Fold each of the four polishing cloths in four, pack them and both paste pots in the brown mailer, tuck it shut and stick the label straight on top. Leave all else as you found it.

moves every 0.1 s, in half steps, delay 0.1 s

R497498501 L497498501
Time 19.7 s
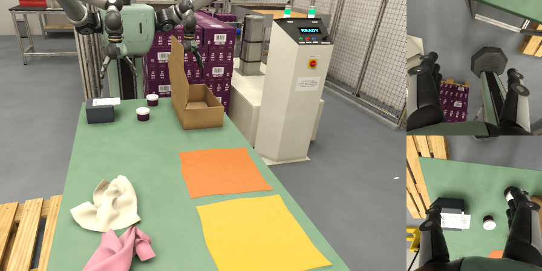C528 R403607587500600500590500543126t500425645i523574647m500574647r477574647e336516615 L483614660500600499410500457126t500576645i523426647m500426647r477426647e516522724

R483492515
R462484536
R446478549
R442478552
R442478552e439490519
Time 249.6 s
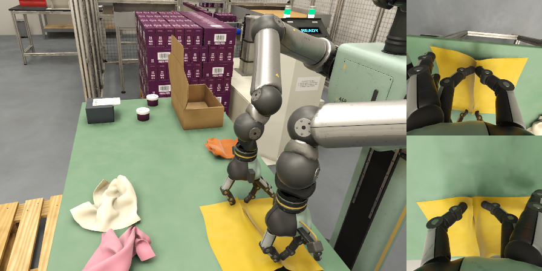C528 R530641416500600500597500526026t500477644i523601630m500521647r477601631e550536482 L546633362503600500403503474000t500510645i523422645m500494646r477423645e611537340

Rt500500501 L501498503
hold
Rt500500501
Rt500502500m500497500r500502498
Rt500504500m500496500
Rt500504500m500496500
R503504503t500504500m500496500
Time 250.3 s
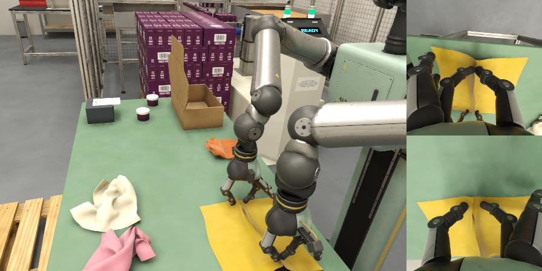C528 R530641416500600500597500526019t500481644i523601630m500517646r477600631e550536482 L547633362503600500403503474000t500510645i523422645m500494646r477423645e611537340

Rt500504501m500496501
Rt500504501
Rt500504501m500496501
Rt500505500m500496500
Rt500505500m500495500
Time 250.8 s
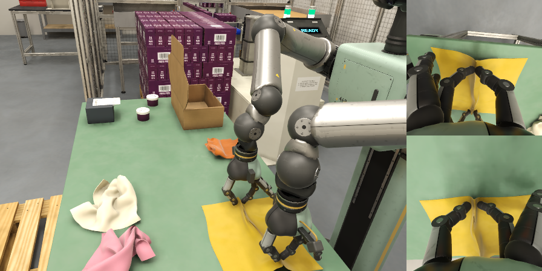C528 R530641416500600500597500526009t500486645i523601630m500512647r477600631e550536482 L547633362503600500403503474000t500510645i523422645m500494646r477423645e611537340

Rt500505500m500495500
Rt500505500m500496500
Rt500505500m500495500
Rt500500499
Rt500506497i500501499m500491496r500502498
Rt500517492i500498501m500476487r500499500
Rt500527485i500495504m500464476r500496503
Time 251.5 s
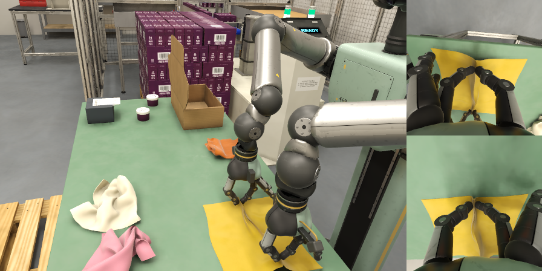C528 R530641416500600500597500526001t500489645i523601631m500508647r477600631e550536482 L547633362503600500403503474000t500510645i523422645m500494646r477423645e611537340

Rt500529483i500493505m500461472r500494505
Ri500495504r500495504
Ri500497502r500497502
Ri500499501r500497502
Ri500499501
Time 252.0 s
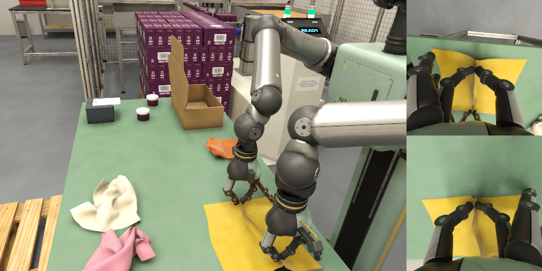C528 R530641416500600500597500526000t500490645i523591639m500507646r477592638e550536482 L547633362503600500403503474000t500510645i523422645m500494646r477423645e611537340

Ri500497502r500497502
Ri500498501r500497502
hold
hold
hold
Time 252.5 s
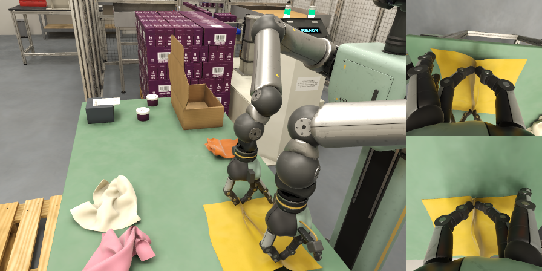C528 R530641416500600500597500526000t500490645i523585642m500507646r477588641e550536482 L547633362503600500403503474000t500510645i523422645m500494646r477423645e611537340

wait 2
Rr500499500
hold
Rr500499501
Rr500496502
Rr500496502
Rr500499500
Rr500499500
Rr500498501
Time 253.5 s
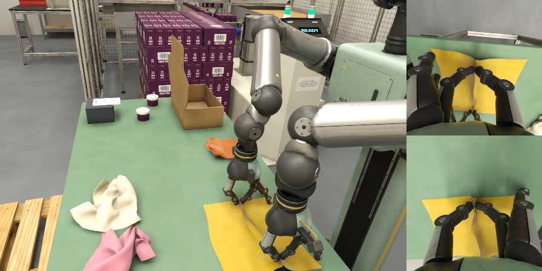C528 R530641416500600500597500526000t500490645i523584643m500507646r477583643e550536482 L547633362503600500403503474000t500510645i523422645m500494646r477423645e611537340

Rr500496502
R503498503
R504490506501500498500
R505482504r500498501
R505474504501500498500
R505470504501500496500
R502472505
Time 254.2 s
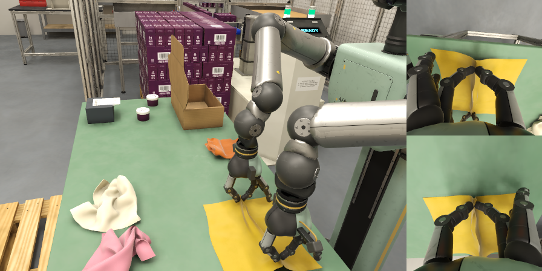C528 R531638416501600501597499526000t500490645i523584643m500507646r477579645e550534483 L546633362503600500403503474000t500510645i523422645m500494646r477423645e611537340

R502478505501500498500
R501486503
R501492503
hold
hold
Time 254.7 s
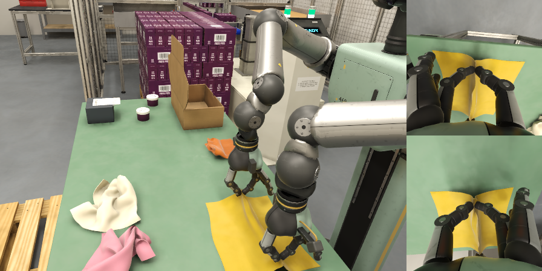C528 R531633417503600501597497526000t500490645i523584643m500507646r477579645e551532483 L546633362503600501403503474000t500510645i523422645m500494646r477423645e611537340

hold
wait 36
R501486503 L501486503
R501470503499500497500 L501470503501500498500
R502456505 L502454505
R503444510501500498500 L501444507
